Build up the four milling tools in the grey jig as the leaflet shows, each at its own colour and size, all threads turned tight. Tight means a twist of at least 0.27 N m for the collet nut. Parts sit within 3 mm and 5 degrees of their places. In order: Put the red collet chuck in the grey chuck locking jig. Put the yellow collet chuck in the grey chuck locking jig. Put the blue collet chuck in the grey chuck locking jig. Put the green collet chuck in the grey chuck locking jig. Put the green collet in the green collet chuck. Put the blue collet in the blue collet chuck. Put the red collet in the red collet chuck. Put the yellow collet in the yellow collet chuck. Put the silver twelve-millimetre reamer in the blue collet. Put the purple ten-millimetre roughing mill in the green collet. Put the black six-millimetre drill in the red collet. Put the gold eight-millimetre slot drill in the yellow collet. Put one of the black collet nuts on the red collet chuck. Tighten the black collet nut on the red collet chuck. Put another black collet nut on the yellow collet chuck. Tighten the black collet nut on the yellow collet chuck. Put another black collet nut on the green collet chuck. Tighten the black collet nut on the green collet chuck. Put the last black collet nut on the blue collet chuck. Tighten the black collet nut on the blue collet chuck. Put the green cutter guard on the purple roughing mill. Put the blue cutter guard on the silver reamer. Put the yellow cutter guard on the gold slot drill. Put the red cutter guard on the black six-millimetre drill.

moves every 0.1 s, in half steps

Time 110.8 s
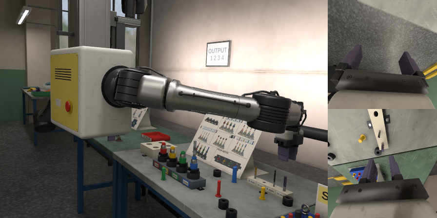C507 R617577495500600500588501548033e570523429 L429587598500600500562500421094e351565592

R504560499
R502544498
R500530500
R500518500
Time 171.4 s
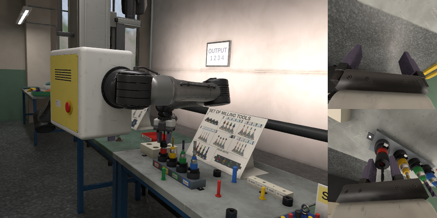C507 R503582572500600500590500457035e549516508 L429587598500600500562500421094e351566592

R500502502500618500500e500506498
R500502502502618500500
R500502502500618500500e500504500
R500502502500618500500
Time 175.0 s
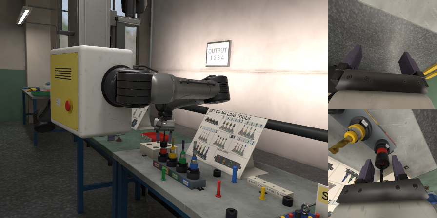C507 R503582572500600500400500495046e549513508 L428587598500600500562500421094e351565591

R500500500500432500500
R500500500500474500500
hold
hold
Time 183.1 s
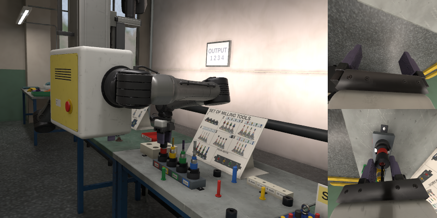C507 R503583572500600500574500567035e549515508 L428587598500600500562500421094e351565592

R500500500500610500500
R500500500500610500500e500502500
R500500500500610500500
R500500500500610500500
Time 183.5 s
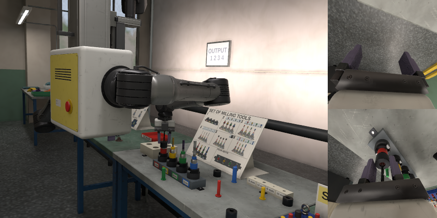C507 R503583572500600500600500492035e549516508 L428587598500600500562500421094e351565592

R500500500500610500500e500502500
R500500500500608500500
R500500500500594500500
R500500500500580500500
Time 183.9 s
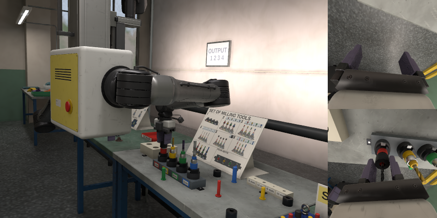C507 R503583572500600500569500427035e550517508 L428586598500600500562500421094e351565592

R500500500500572500500e500500500
R500500500500570500500
R500500500500570500500
R500500500500574500500
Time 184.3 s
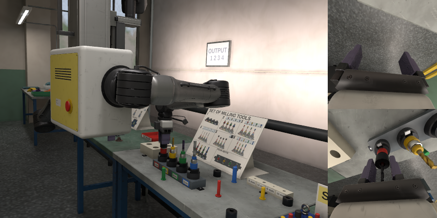C507 R503583572500600500524500403036e550517507 L428587598500600500562500421094e351565592

R500500500500574500500e500502500
R500500500500572500500
R500500500500572500500
R500500500500568500511
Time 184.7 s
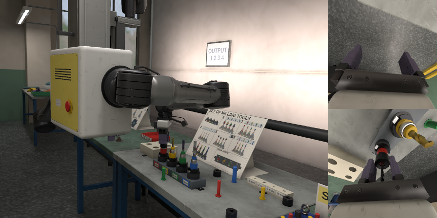C507 R503583572500600500473500404034e550518507 L428586598500600500562500421094e351565592

R500500500500544500500
hold
hold
hold
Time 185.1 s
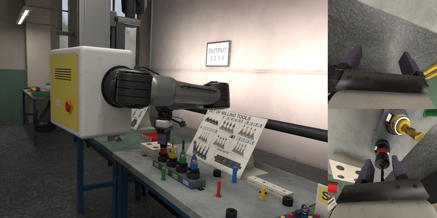C507 R503583572500600500460500408046e550519507 L429587598500600500562500421094e351565592

R500500500500502500500
hold
hold
Re500480502
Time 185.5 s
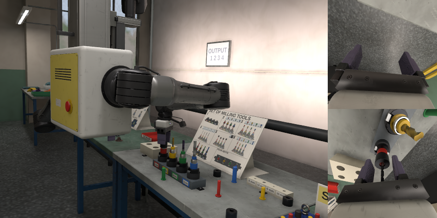C507 R503583572500600500460500408046e550519507 L428586598500600500562500421094e351565592

Re494450511
Re489432516 Le498498500
Re485430515
Re478432518
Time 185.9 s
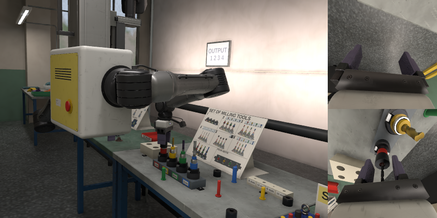C507 R503583572500600500460500408046e547507510 L428587598500600500562500421094e351565592

Re477436516
Re482454511
R500500500
hold
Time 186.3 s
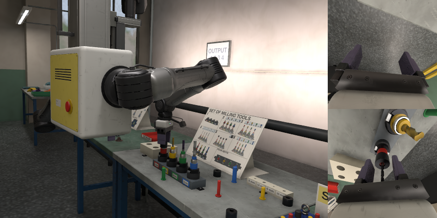C507 R503583572500600500460500408046e544498513 L428587598500600500562500421094e351565592

hold
R500486500
R500468500
R500444500
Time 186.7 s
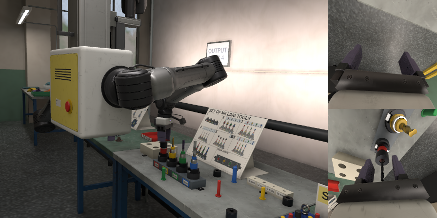C507 R503578572500600500460500408046e544496512 L428586598500600500562500421094e351565592

R502428500
R502428498
R503440494500498500512e503460482
R511456476500496500500e511464474
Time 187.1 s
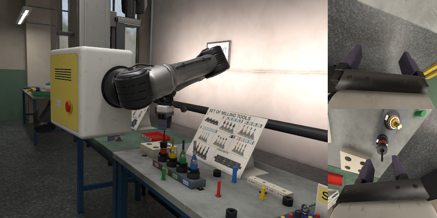C507 R503564571500600500461500408046e545487508 L428586599500600500562500421094e351565592

R521468453500492500500
R537480423500486500500
R550488397500480500500
R554496384498474500500e558482397
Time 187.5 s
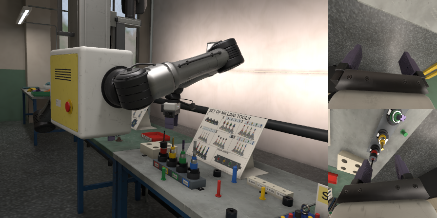C507 R512560553500600501472501404058e554482494 L429586599500600500562500421094e351565592

R557500378498470500500e554486388
R557500378498468500500e549492379
R558500377498466500500e545500368
R558502377498464500500e536504360
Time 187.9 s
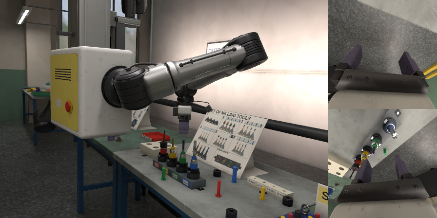C507 R524560527500600501496501400058e565480468 L429586598500600500562500421094e351565592

R558502377500464500500e526510350
R558502377498462500500e515516344
R560502377498460500500e500522339
R557502378498460500500e489548331
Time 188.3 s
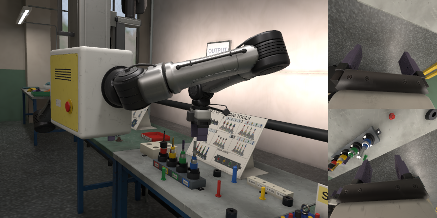C507 R536560501500600501524501403058e568483435 L429587598500600500562500421094e351565592

R557502378498462500500e474562326
R554502386498464500500e459570338
R550502395498468500500e447568358
R544504408498472500500e443558381
